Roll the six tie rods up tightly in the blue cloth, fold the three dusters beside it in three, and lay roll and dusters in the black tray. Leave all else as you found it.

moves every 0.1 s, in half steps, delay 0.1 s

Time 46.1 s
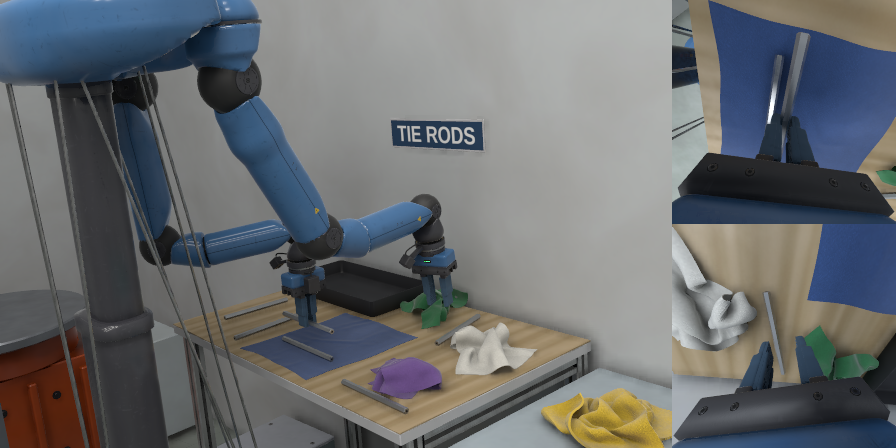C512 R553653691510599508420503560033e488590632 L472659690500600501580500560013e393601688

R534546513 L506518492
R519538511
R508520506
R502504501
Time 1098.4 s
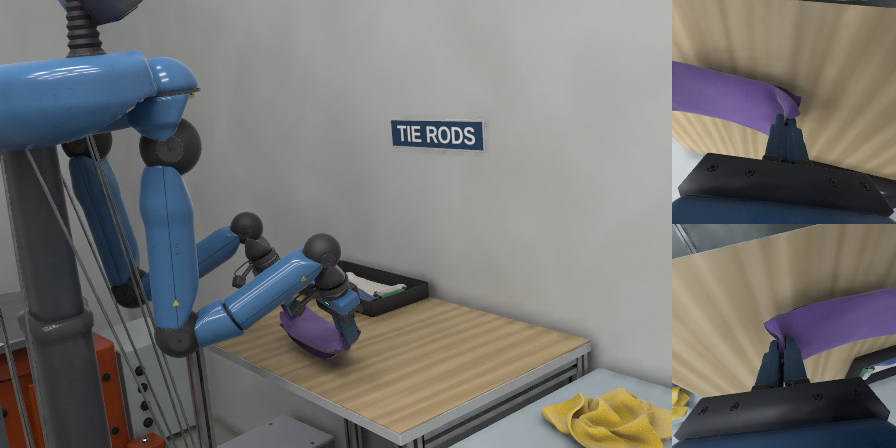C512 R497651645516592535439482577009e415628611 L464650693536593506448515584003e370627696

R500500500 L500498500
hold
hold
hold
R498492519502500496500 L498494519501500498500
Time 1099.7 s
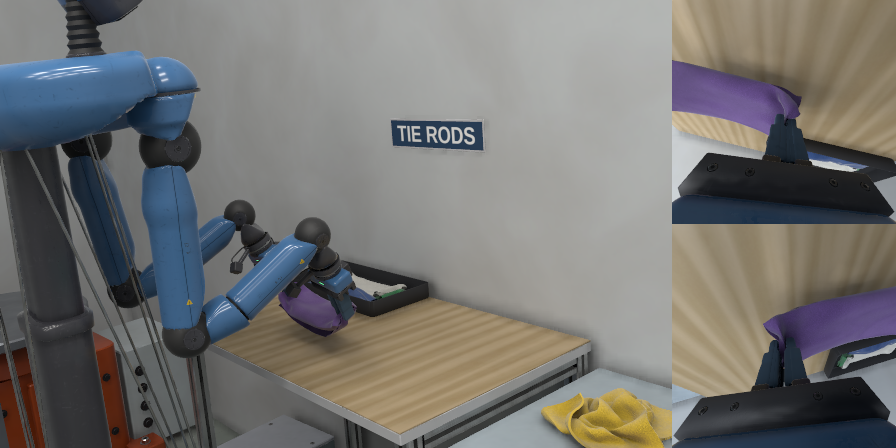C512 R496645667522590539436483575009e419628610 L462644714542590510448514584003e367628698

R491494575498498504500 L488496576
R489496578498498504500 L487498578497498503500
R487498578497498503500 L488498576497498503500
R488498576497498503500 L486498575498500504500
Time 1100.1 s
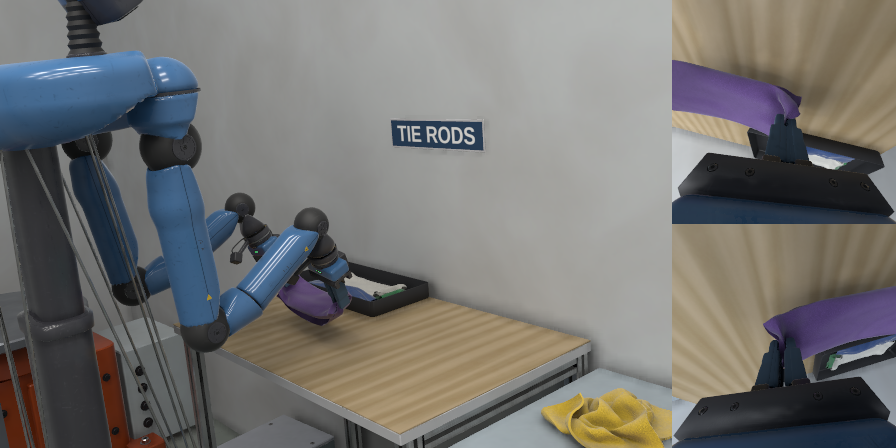C512 R493644684520591537436483575009e427628615 L459643730540591509447516583003e368627701

R490496577498498505500 L486498575498500504500
R490496577 L486498575498498505500
R488498576498500504500 L488498576498498505500
R488498576497500503500 L488498576497498503500
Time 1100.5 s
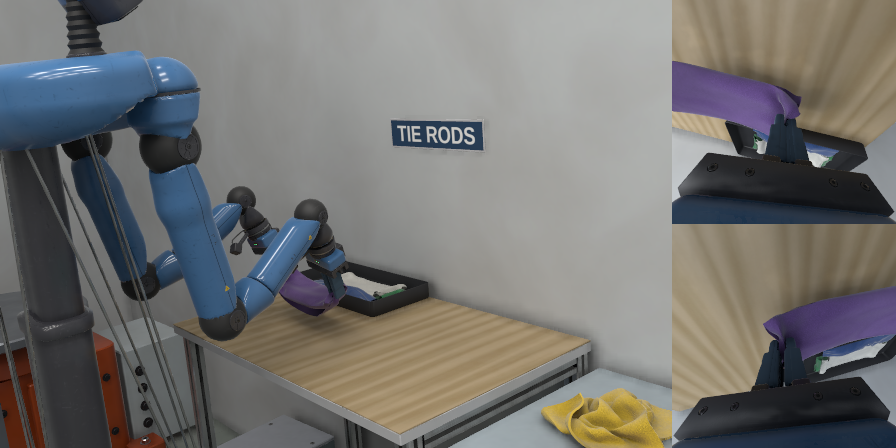C512 R491644701517592535436483575009e434627625 L456643747537593507446515582003e373626706

R487496578497498503500 L486498575497498503500
R487496578498498504500 L486498577498498504500
R488496576498498505500 L487498578498498504500
R488496576 L488498576497500503500
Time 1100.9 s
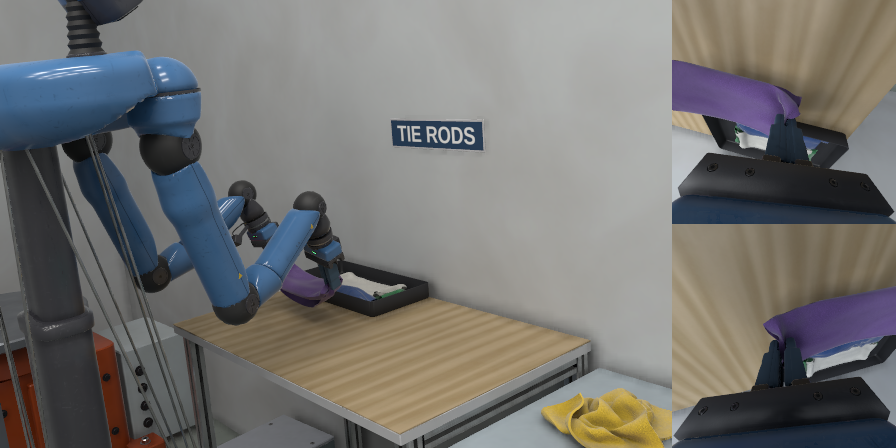C512 R488643719514594532436484575009e440623637 L453643764535594505444516581003e377624714

R491496575498498504500 L487498573498500504500
R491496568498500504500 L488498567498498504500
R491496555498500504500 L491498555498498504500
R493498530 L495498531
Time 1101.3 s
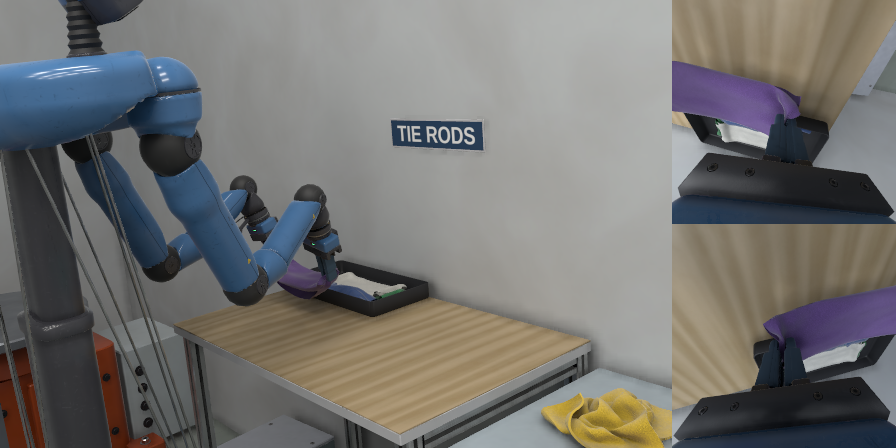C512 R486643734511595530436483575009e444617650 L451643780532595503444517581003e382621724

R499498508
L499498497
hold
hold
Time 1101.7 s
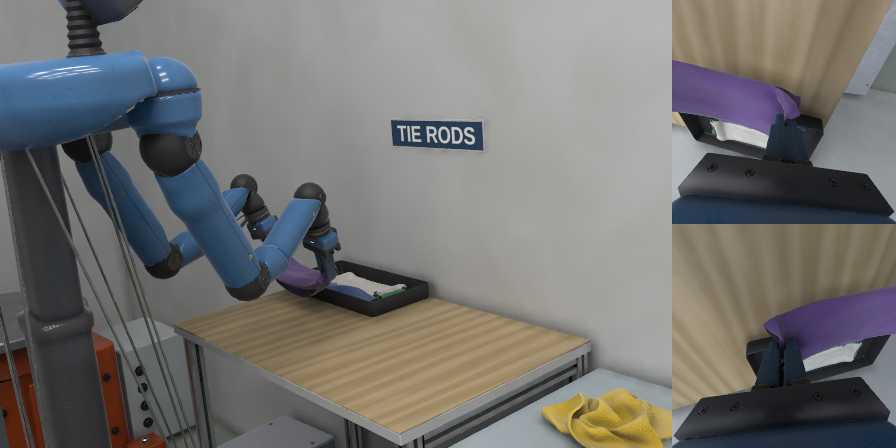C512 R485642737510595531436483575009e445616653 L450643782532595503443516581003e383619726

hold
B501500500
B505500500
B512501500
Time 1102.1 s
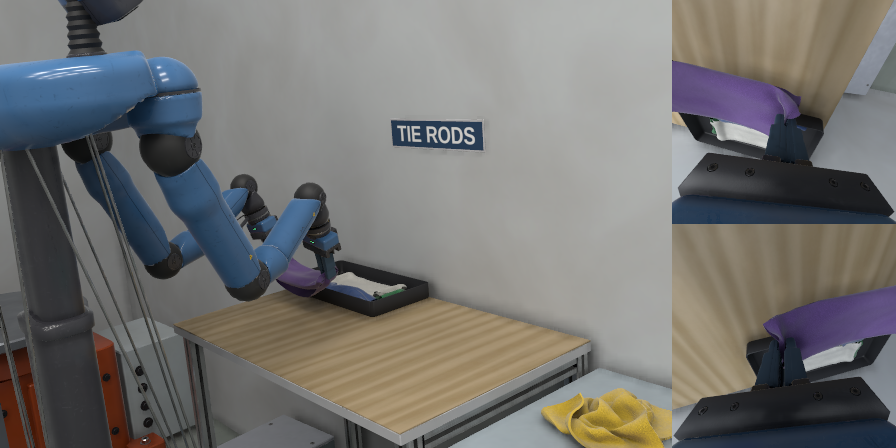C512 R486642737510595531436483575009e445616653 L450643783532595503443516581003e383619726

L502500501 B518501500
B523501500
B527500500
B530501500
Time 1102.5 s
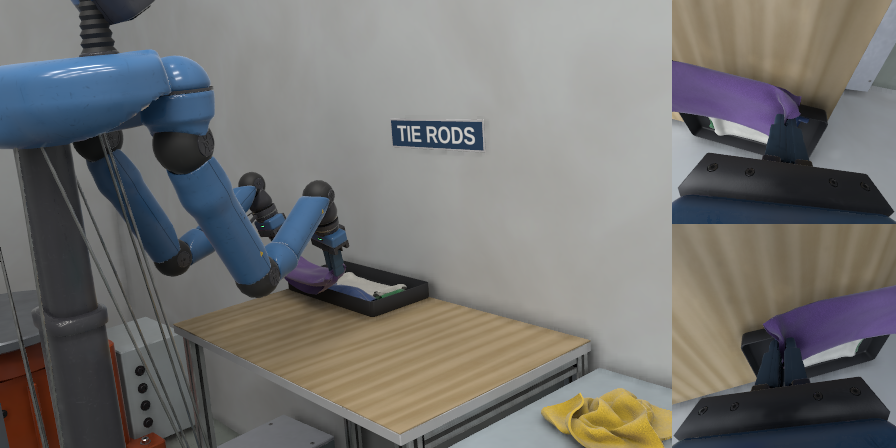C512 R492642743511595531436483575009e450616658 L457642788532595503443516581003e388619731

B531501500
B531501500
B529501500
B526501500
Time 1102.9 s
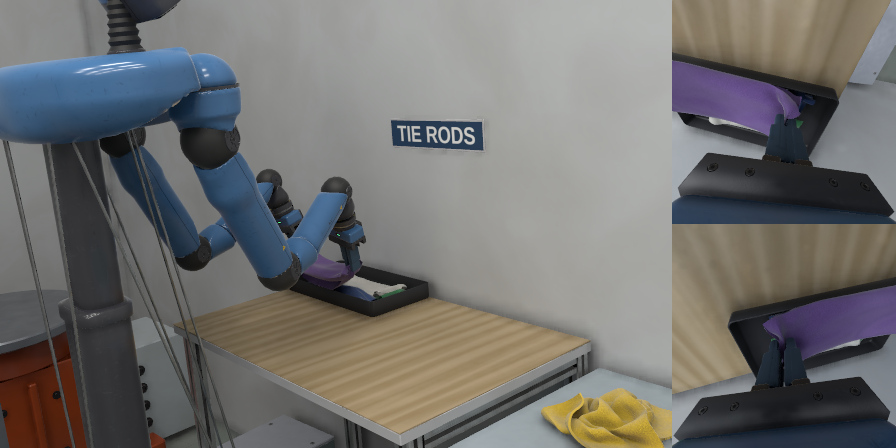C512 R503643751510595530436483575009e461616666 L467643797532595503443516581003e399619740

B522501500
B517500501
B511500500
B505500500
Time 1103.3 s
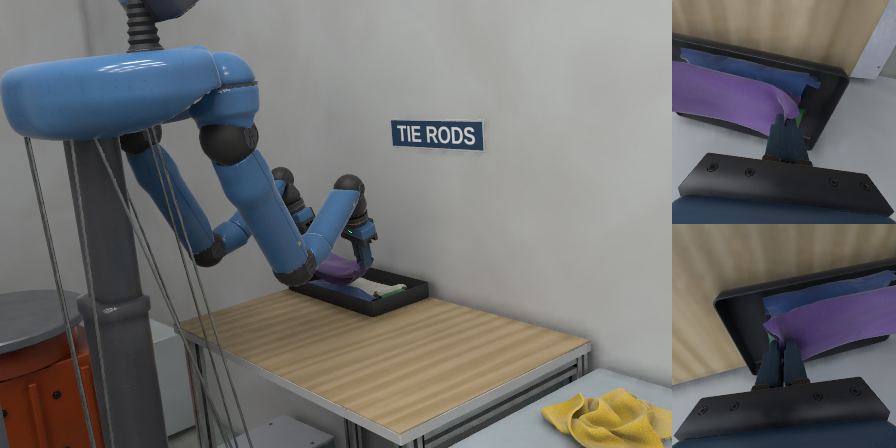C512 R510643758510595530436483575009e468616673 L474643803532595503443516581003e406619746

hold
hold
hold
hold
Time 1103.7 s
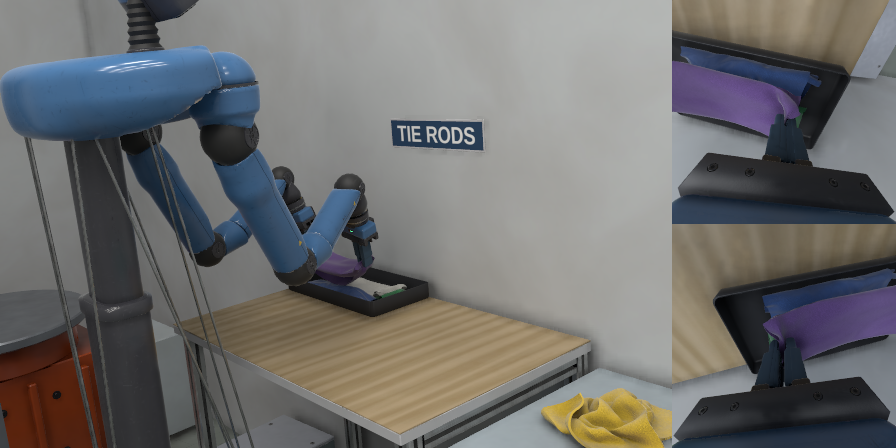C512 R510642758510595531436483575009e469616674 L474642803532595503443516581003e407619747

hold
hold
hold
hold
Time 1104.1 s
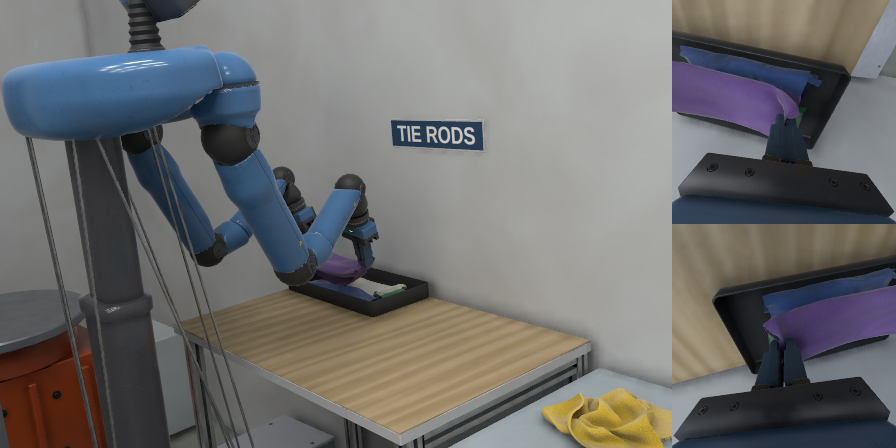C512 R510643758510595530436483575009e469616674 L475643803532595503443516581003e407619747

hold
hold
hold
R511506509499500502500 L511506509499500502500
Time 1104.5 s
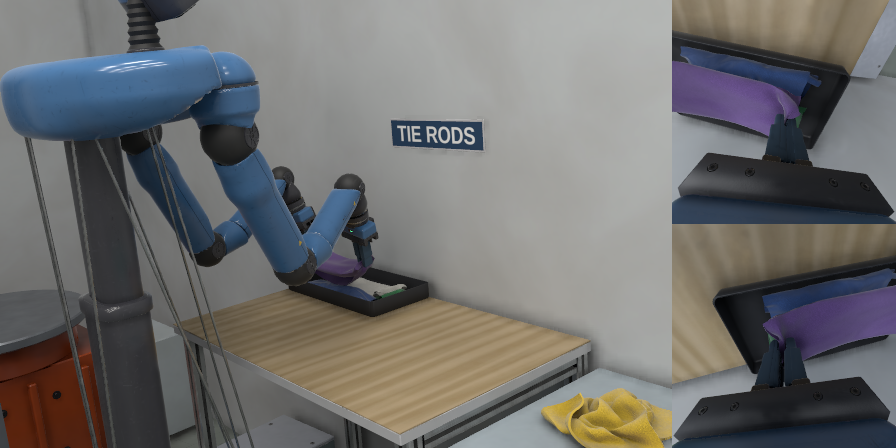C512 R510643758510595531436483575009e469616674 L474642803532595503443516581003e407619747

R520512520497500503500 L523512517497500503500
R524514524496500505500 L528514521496500505500
R526514525496500505500 L530514522496500505500
R526512525496500505500 L530514522496500505500
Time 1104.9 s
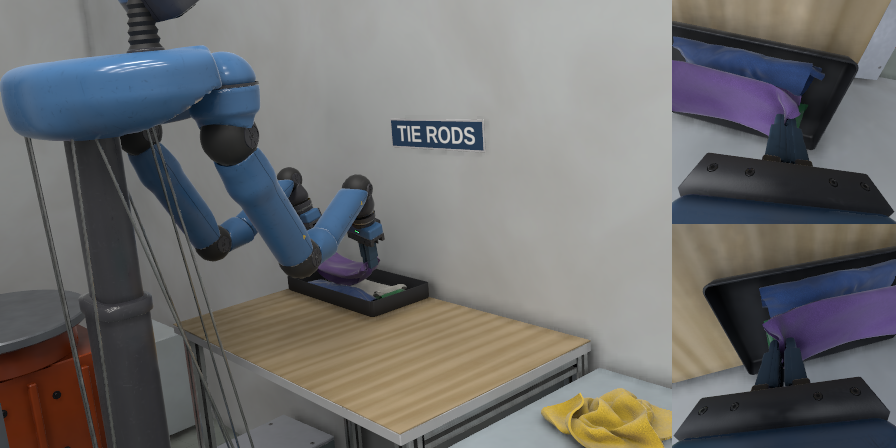C512 R514645762508596528437483575009e472613678 L479645807529596501443517580003e411617750

R525512522496500505500 L526514520496500505500
R522514519498500505500 L523514517496500505500
R521516518498500504500 L521514516498500504500
R517516516498500504500 L518516514498500504500
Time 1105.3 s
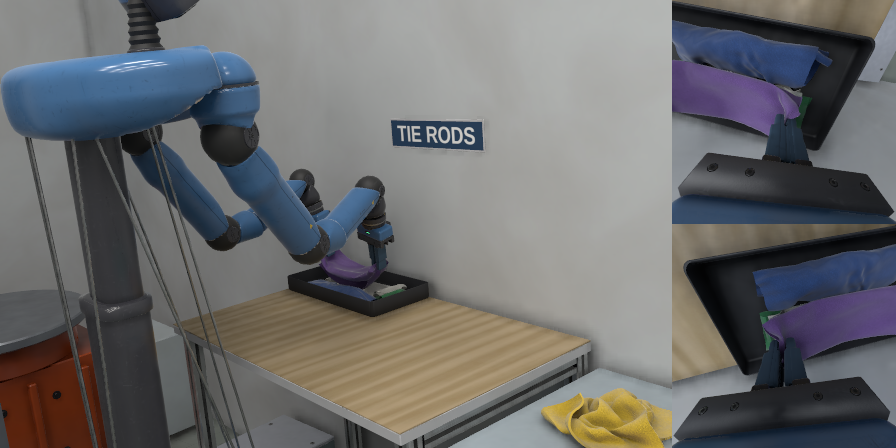C512 R520649767504597525437483576009e477607684 L485649811525597497442517580003e417612756

R514516513496500505500 L517516512497500503500
R513518510 L513518510496500505500
R513518510498500504500 L513518510
R513518510498500504500 L514518508498500504500
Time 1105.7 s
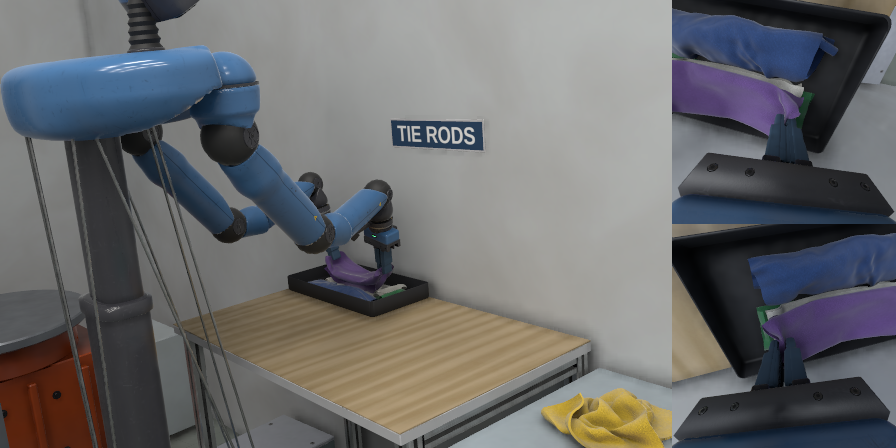C512 R523653770501597523438483576009e481602688 L489653814522597495442517579003e421608759

R511516509497500503500 L512516508498500504500
R506508505 L506508505
L502502501
hold
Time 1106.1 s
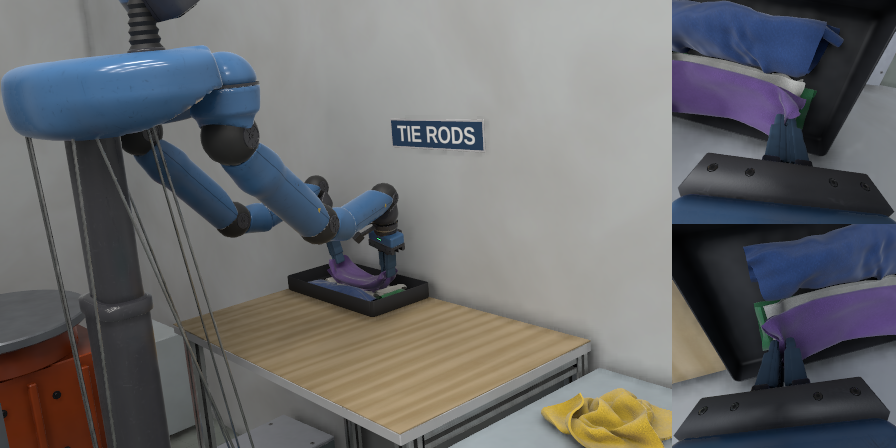C512 R525656772499598521438483577009e484597691 L491656816520598494442517579003e423605762

hold
hold
R500500500
R500504500499500502500 L500504500497500501500
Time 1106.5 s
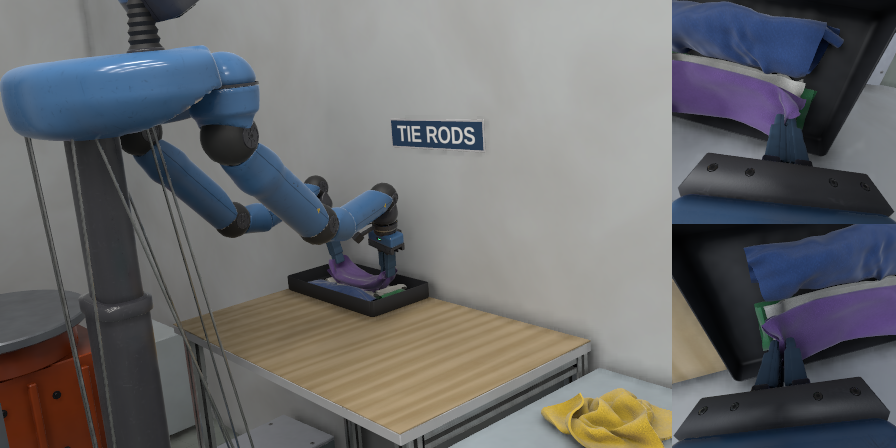C512 R525656771499598521438483577009e484597691 L491656815521598494442517579003e423605761

R500512500 L500510500
R503516499 L499514502499500502500
R501516498499500502500 L499516502
R500514500 L500516500
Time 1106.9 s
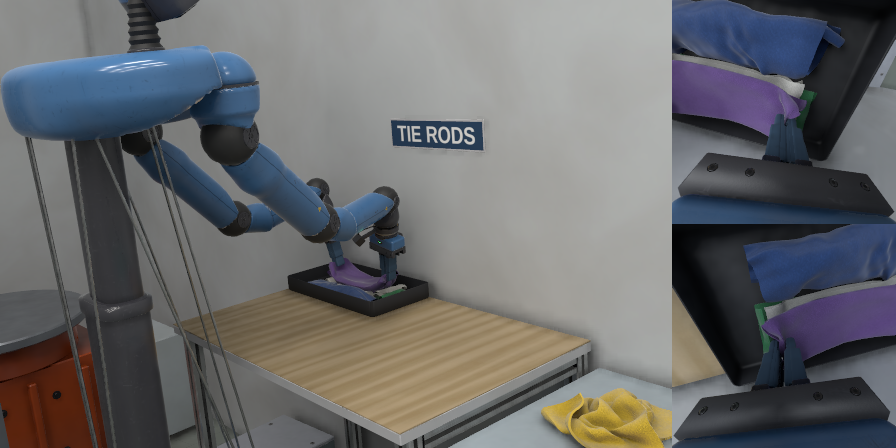C512 R525659771498598520438483577009e484597691 L491658816519598493441517579003e424604762

R500514500 L500514500
R503512499 L499512502499500502500
R501512498 L498512504
R501510498 L499510502
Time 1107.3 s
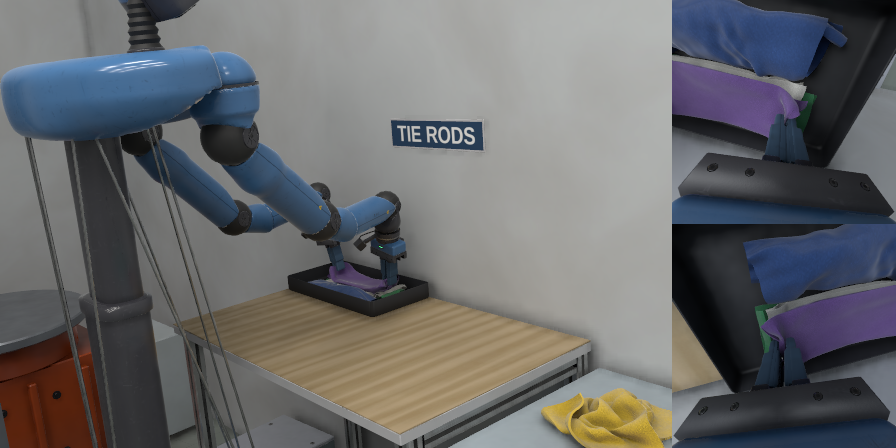C512 R526662771498598520438483577009e485596692 L491662816519598493441517579003e424604763

R501510498 L497510501
R501508498 L497508501
hold
hold
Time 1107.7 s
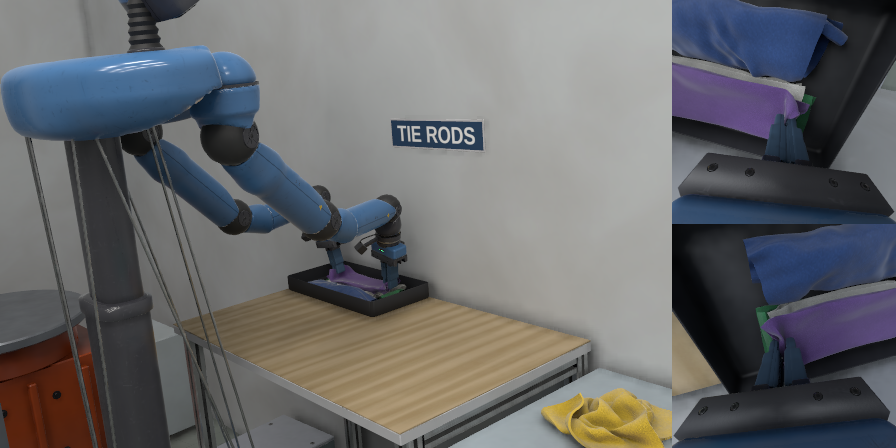C512 R526664771498598520438483577009e485596692 L491664816518598493441517579003e424603763

hold
R501494498 L500494500
R502490496500500500510 L497490501500500500510
R502492495 L497492503500500500506
R503494493 L495494506500500500516
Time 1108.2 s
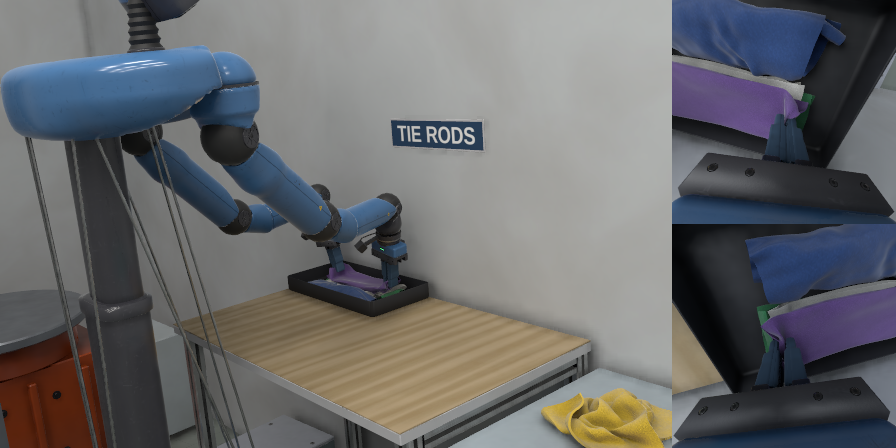C512 R526663771498598520438483577009e485596692 L490663817519598493441517579003e424603763

R505496494 L494494508
R505498494500500500510 L493496506498498499526
R506498492 L493498506
R506496492500500500510 L495498506500500500528
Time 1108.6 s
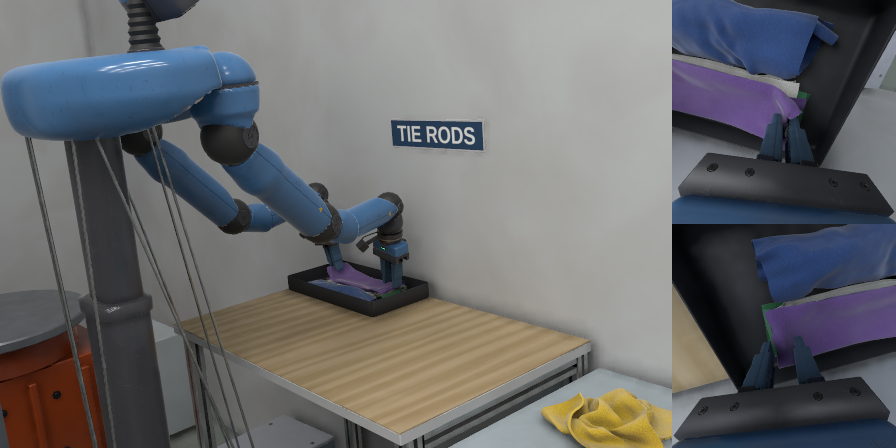C512 R527662769498598520438483577029e485597691 L489662818519598492441517579011e424603764

R506496492 L495496506
R506496492500500500506 L495494506500500500507
R503492493 L495492506
R502488495 L496490505
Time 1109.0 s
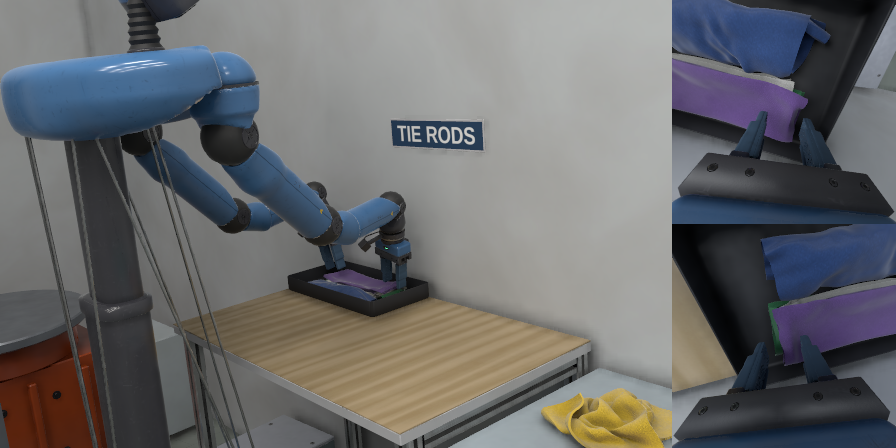C512 R529661767498598520438483577046e486598689 L488661820519598492441518579046e423603765

R502482496 L497482503
R501476498 L497474503
R501474498 L497474501
R501476498 L499476502
